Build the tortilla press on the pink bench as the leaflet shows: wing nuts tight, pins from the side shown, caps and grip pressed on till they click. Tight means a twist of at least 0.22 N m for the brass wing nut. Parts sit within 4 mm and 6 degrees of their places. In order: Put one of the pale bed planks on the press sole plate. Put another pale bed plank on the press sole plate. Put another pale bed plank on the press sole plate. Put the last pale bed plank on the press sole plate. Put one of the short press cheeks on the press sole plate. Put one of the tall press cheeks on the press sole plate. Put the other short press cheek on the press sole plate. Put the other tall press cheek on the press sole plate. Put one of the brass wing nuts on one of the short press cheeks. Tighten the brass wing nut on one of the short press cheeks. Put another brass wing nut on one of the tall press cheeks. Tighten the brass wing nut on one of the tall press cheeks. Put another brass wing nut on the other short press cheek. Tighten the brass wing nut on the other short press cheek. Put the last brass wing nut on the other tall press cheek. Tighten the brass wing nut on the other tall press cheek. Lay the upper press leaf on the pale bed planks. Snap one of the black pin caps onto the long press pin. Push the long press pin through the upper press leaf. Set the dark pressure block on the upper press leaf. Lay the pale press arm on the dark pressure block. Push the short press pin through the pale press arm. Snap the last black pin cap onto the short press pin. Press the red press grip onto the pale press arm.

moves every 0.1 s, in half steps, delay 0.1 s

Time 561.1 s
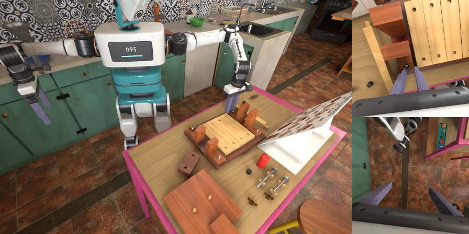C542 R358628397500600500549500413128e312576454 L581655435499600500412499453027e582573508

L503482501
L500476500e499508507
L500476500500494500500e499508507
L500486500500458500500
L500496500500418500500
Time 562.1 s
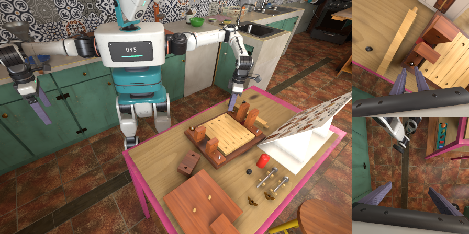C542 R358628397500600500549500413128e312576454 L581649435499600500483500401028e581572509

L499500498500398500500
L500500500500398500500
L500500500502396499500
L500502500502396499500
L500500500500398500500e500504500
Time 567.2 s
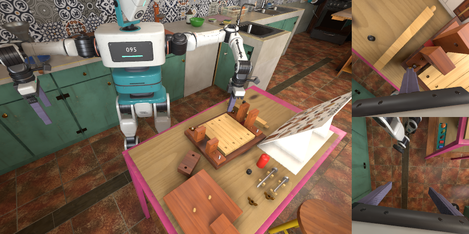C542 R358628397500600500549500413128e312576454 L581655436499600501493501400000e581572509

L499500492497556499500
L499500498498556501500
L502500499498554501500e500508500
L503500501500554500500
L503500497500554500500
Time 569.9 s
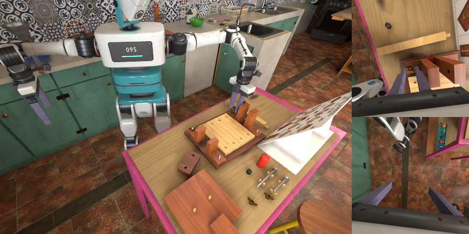C542 R358628397500600500549500413128e312576454 L585649431500600500558500419032e582573506

L500500500500402500500
L500500500500404500500
L500502500501410502500
L500500500501444502500
L500500500500480500500
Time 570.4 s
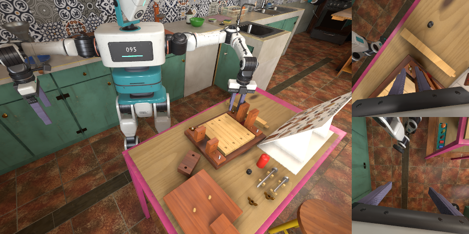C542 R358628397500600500549500413128e312576454 L585649431499600500600501496032e582573506

hold
L500500500
hold
L500508500
L500516500
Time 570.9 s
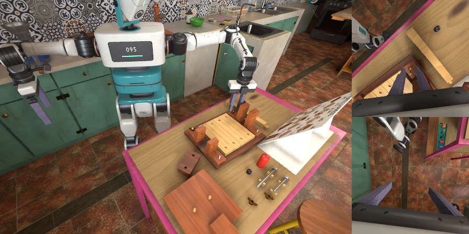C542 R358628397500600500549500413128e312576454 L585649431499600500600501505032e582573506

L500518500
L499518503
L498516501
L500512500
hold
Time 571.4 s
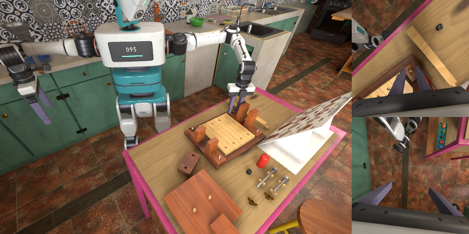C542 R358628397500600500549500413128e312576454 L585654431499600500600501505032e582573505

L500502500
L500500500500500500468
hold
hold
hold
hold
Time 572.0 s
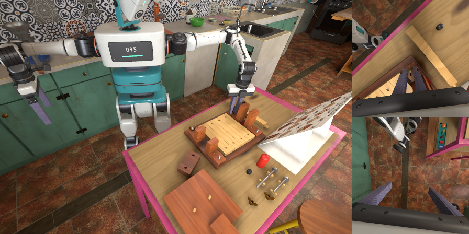C542 R358628397500600500549500413128e312576454 L585654431499600500600501505016e582573505

hold
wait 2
L500500500500514500500
L500500500500528500500
L500500500500542500500
L500500500500550500500
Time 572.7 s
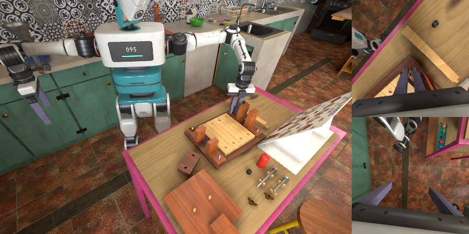C542 R358628397500600500549500413128e312576454 L585654431499600500600501491015e582573505

L500500500500554500500
L500500500500554500500e501506497
L500500500500554500500
L500500500500554500500
L500500500500556500500
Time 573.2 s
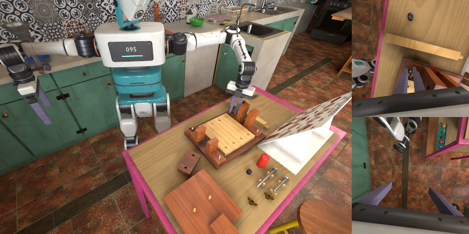C542 R358628397500600500549500413128e312576454 L585654431499600500582501443015e583574505

L500500500498556501500
L500500500498554501500
L500500500500554500500
L500500500500554500500
L502500499500554500500
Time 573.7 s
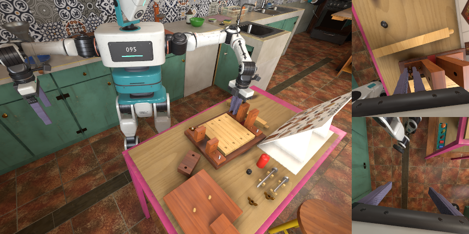C542 R358628397500600500549500413128e312576454 L585654431499600500542501409015e582573505

L502500499500554500500
L502500499500554500500e501508502
L502500499498554501500
L501500497498554501500
L502500499499554498500
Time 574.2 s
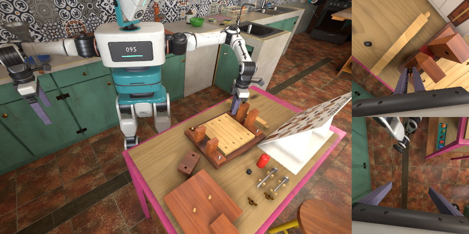C542 R358628397500600500549500413128e312576454 L585654432499600500491500400015e583574505

L501500497499556498500
L501500497499556498500
L501500497498554501500
L501500497498554501500
L501500497498554501500
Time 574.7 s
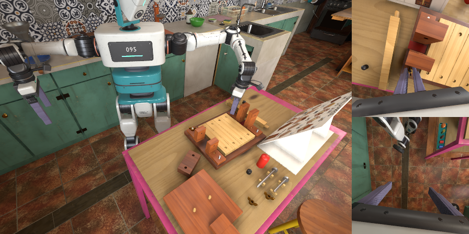C542 R358628397500600500549500413128e312576454 L585654432499600501443500418015e583574505

L501500497497554499500
L501500497497550499500
L501500497500532500500
hold
hold
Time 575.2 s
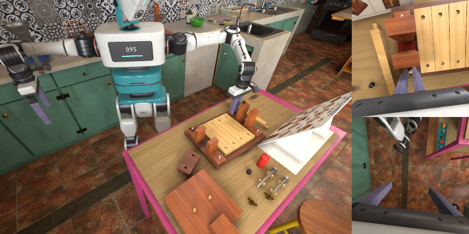C542 R358628397500600500549500413128e312576454 L585654432499600501415500447015e583573505

L501500497498500501512
hold
hold
hold
L498500501
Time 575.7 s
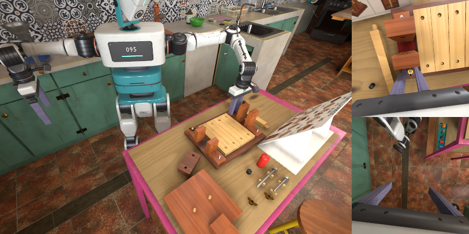C542 R358628397500600500549500413128e312576454 L585654431499600500415499448027e583573505

hold
hold
hold
L500484500
L500466500
L500456500
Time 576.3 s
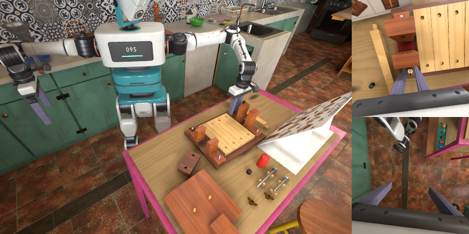C542 R358628397500600500549500413128e312576454 L585653431499600500415499447027e582573505

L500456500e500508504
L500464500
L500472500
L500484500
hold
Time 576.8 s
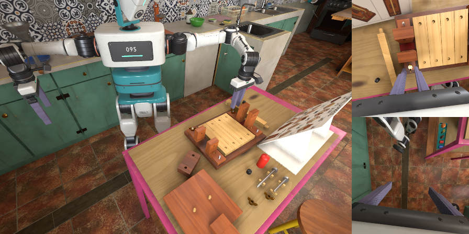C542 R358628397500600500549500413128e312576454 L585643431499600500415499447027e582574507

hold
hold
B501500505
B502500513
B502500523
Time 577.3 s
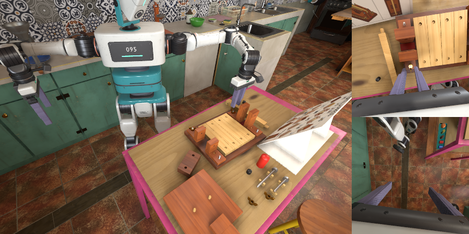C542 R360628395500600500550500414128e313576451 L586642433499600500416499446027e582574508

L501500502 B503500532
R502500499 B504500540
L501500502 B506500548
B507500555
B507501561
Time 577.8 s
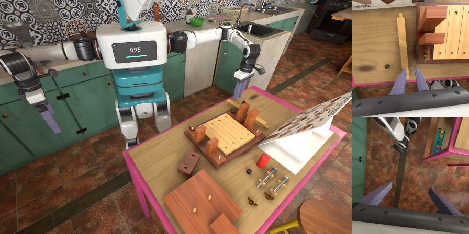C542 R377628379500600500564500423128e322576427 L594642455499600500426499433027e578574528

B507501567
R502498499 L501500502 B508501572
B509500576
B509500578
L498500501 B509501579
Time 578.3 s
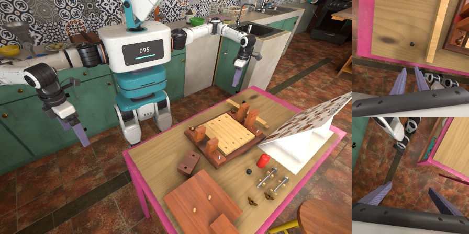C542 R408628362500600500581501441128e340576398 L600642489499600500445499417027e567574552

L499500503 B509501580
L501502502502498499500 B508501580
B508501577
L500500500500500500500 B508500574
B508500570
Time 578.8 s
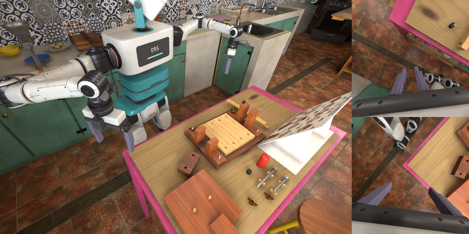C542 R454628351499600500596501471128e382576361 L593642534500600500476500403027e539574586

B508500566
B507501560
B506501553
R498500501 L499500498 B505500545
B504500537
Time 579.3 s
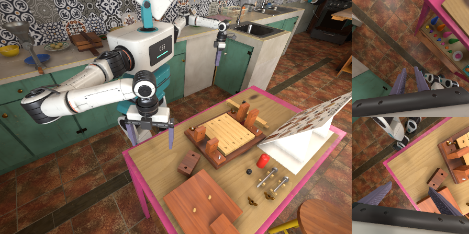C542 R483628353499600500600501491128e408576348 L583642560500600499496499400027e520574599

L501498497 B503500528
B502500519
R498500501 B501500510
R497500499 L501500497
hold
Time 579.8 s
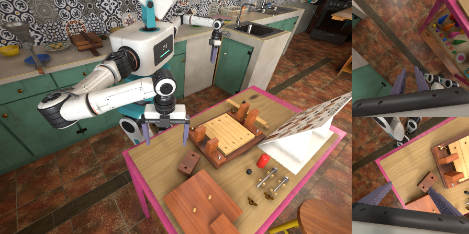C542 R494628355499600500600501499128e422576343 L577642569500600499504499400027e510574604

L500500500
hold
hold
R526502508503512497460 L502500475500490500504
R555506519504526494460 L503500448500478500500
R580510528508536492460 L506500425500468500500
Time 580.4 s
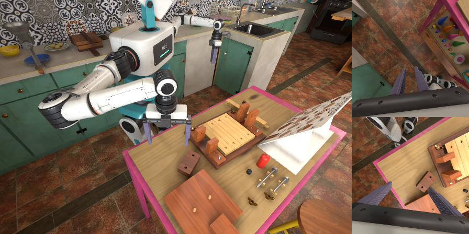C542 R497628356501600501600499492128e423576343 L577642565500600499509499400027e512574603

R595510532510542489500 L506500410500462500500
R603510535512546488460 L506502401500458500500
R608510535512548488476 L505500399500456500500
R608510535512548488500 L505500399500456500500
R608510535515548489500e570494504 L505500399498456501500
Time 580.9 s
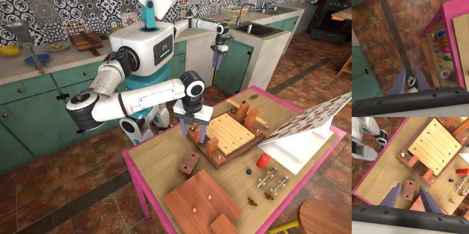C542 R524631365511599508587494452064e442574341 L579642539500600500546500411031e528578597

R608510535517548490500 L506500396498456501500
R608510535517546490500 L506500396500456500500
R606512536516544491500 L506500396500456500500e570514436
R602516533514538492500 L505500399500456500500e564508432
R577538525511522495500 L505500399500456500500
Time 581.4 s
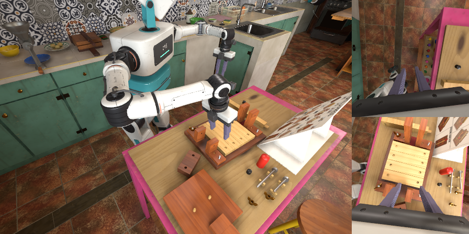C542 R553634375523596515559499419064e463574343 L580642511500600500578500437031e549584581

R546558515505508496500 L505502399498456501500
R520560504 L507500398497456499500
R504546500499500498500 L507498398499456498500
R502536499 L505500397500456500500
R502534499 L505500397500456500500
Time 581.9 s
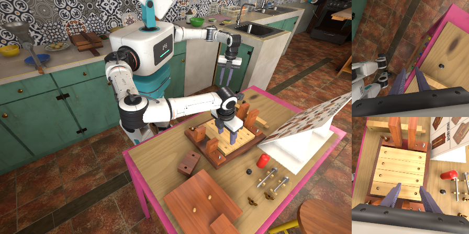C542 R562647378526595517553500415064e472579346 L582642483499600500597501475031e563587557

R500526500 L505500399499456498500e523498404
R498516501 L505500399499456498500e516494408
R498512501 L507500398497456499500
R500510500 L507502398497456499500
R500510500 L505504399499458498500
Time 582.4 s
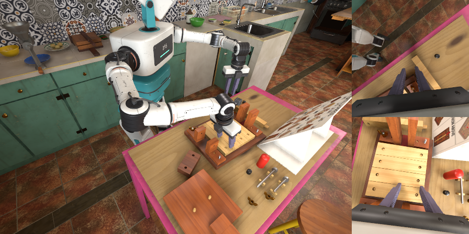C542 R562653378526595516553500415064e472582347 L583642455499600500599501517031e569587530

R500510500 L505508404499458498500
L505516417499464498500
L506524436499470498500
L504524461497480499500
L503520481497488499500
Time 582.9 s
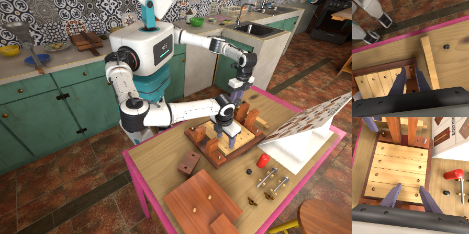C542 R562653378527595517553500415064e472582347 L584646432500600501587500549031e566587505

L504512494
L501506497500498500500
hold
L502502499
hold
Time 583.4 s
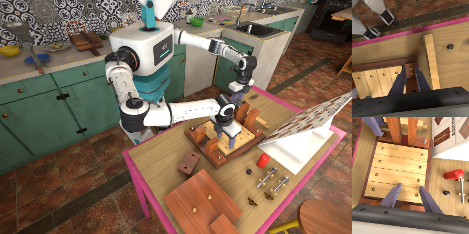C542 R562653378527595517553500415064e472582347 L584648431500600500585500552031e565589503

hold
hold
R500510500 L504506500
R500512500 L508512503
R500514500 L505516502
L502516504
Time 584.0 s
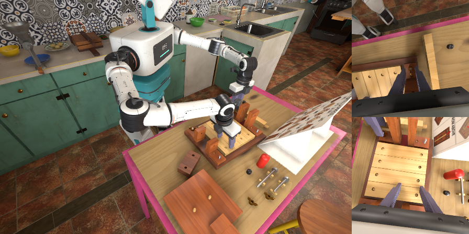C542 R562653378527595517553500415064e473583347 L585650431500600500585500552031e565589503

L500510520500498500500
L498504536500496500500e512500547
L507500534500496500500
L517500523500496500500
L523500516500496500500
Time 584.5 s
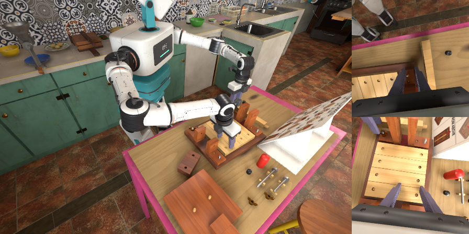C542 R562653378527595517553500415064e473583347 L586651438500600500584500554032e567590510

L530502513500494500500
L535502495
L533502476502496499500
L528500464502496499500
L524500461499494498500
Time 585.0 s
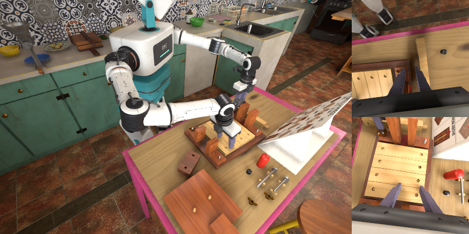C542 R562653378527595517553500415064e473583347 L593651437500600500582500557031e566589508

L504502465
L489502474499496498500
L480502480500494500500
L476502485
L468502497498496501500
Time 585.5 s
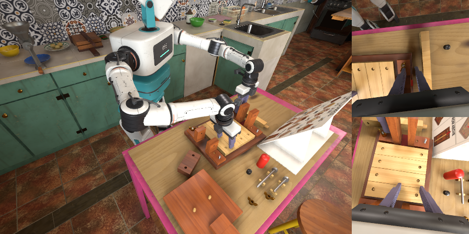C542 R562653378526595516553500415064e473583347 L592652431500600501579500561031e563588499

L464502518498494501500
L469502534
L477504541501496502500
L496504535501496502500
L511502526501496502500
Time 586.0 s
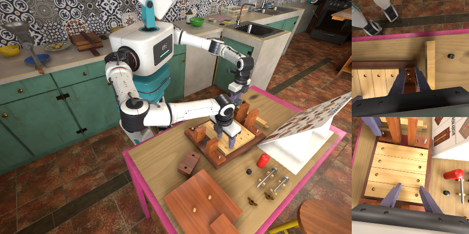C542 R562653378527595517553500415064e473583347 L585651436501600499577500564032e566591508

L522502525503494501500
L531502521e503490507
L542502512504494498500
L554502498505492496500
L556502484505492496500
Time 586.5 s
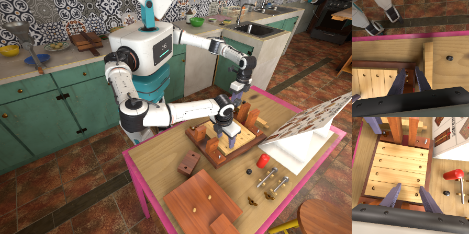C542 R563653378528595517553500415064e472583347 L588652438498600498575503566033e567591511

R496516495 L544502476503492497500
L525502482504492494500
L514504476
L501508473499494494500
R497516497 L491510471498494495500
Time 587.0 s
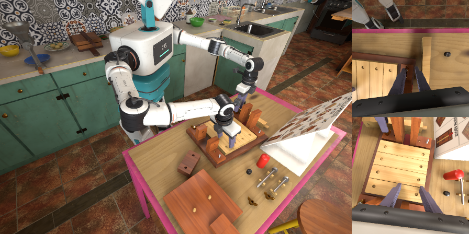C542 R563653378527595517553500415063e473583347 L592651433498600500572501570032e564589501

L474508496499494498500
L470500516499494498500
L479500512
L487502495
hold
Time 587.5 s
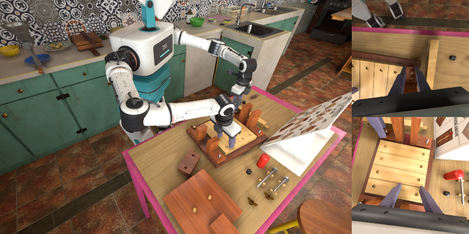C542 R563653378527595517553500415064e472583347 L586652432500600500569500573031e565591504

hold
hold
L501500497
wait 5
L501502497
hold
hold
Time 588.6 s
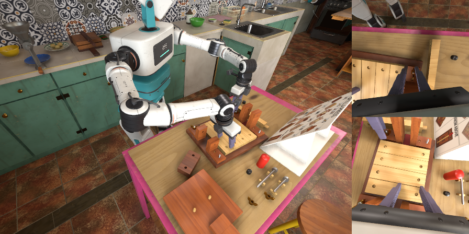C542 R563653378527595517553500415064e472583347 L586652431500600500569500573031e564591503

L502502499
hold
L502502499500502500500
L506502499500508500500
L512502497500516500500
L515500495500520500500
L516502497500520500500
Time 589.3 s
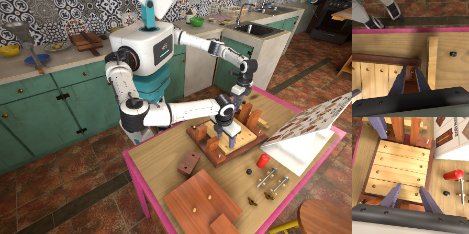C542 R563653378527595517553500415064e472583347 L587652431500600499575500567031e564591503

L513504499500516500500
L508508499502510499500
L504512498502506499500
L502514499
L500510500
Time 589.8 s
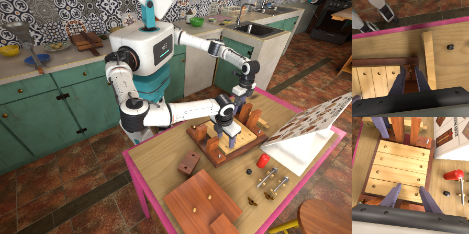C542 R563653378527595517553500415064e472583347 L589654431500600500582500558031e564591501

hold
hold
L502502499500500500468
hold
hold
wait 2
